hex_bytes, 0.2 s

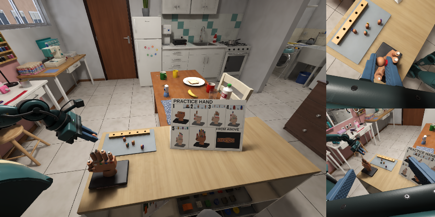R 226 68 122, -67 35 66, 69 -3 72, 110. L -283 394 343, 44 86 26, 49 2 -87, 19. Base. Camera 639, 0 59 81, 100 0 0

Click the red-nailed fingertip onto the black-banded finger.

8008008008008008000005E48A781B6BB817A1EFFE800800800
